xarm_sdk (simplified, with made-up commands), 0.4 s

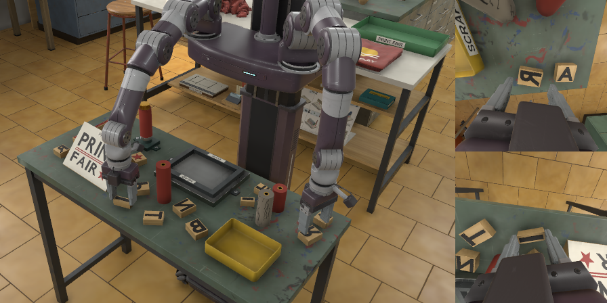R 573 -73 36, -1 0 -100, 31 -95 0, 55. L 333 438 62, 0 1 -100, -95 32 0, 74. Base. Camera 1273 764 937, -69 -46 -56, -59 81 5
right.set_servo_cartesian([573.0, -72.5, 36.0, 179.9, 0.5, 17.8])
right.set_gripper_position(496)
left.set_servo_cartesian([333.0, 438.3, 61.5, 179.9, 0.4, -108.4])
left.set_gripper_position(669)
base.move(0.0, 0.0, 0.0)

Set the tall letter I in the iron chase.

right.set_servo_cartesian([536.8, -85.3, 79.9, 180.2, 0.4, 23.3])
right.set_gripper_position(406)
left.set_servo_cartesian([332.9, 438.3, 61.6, 179.9, 0.4, -108.4])
base.move(0.1, -0.1, 0.0)
